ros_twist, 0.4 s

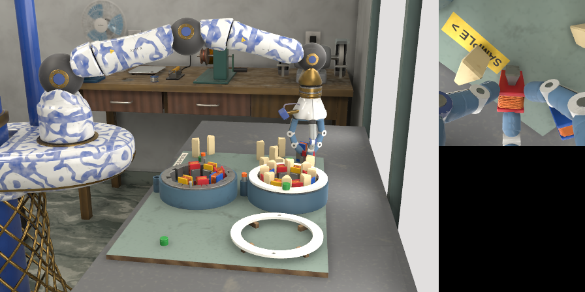R 706 -7 71, 0 0 -100, -1 100 0, 25, tips 0 -21 147, 18 11 147, -16 9 146. Base. Camera 421 -1359 528, 3 95 -31, 100 -4 -1

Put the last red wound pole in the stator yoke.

twist: {linear: {x: -0.038, y: -0.017, z: 0.094}, angular: {x: 0.00, y: 0.00, z: -0.04}}
gripper: {position: 0.009}
thumb: {thumb_x: 0.000, thumb_y: 0.008, thumb_z: -0.003}
index: {index_x: -0.007, index_y: -0.005, index_z: -0.005}
middle: {middle_x: 0.006, middle_y: -0.004, middle_z: -0.003}
cmd_vel: {linear: {x: 0.000, y: 0.000}, angular: {z: 0.000}}
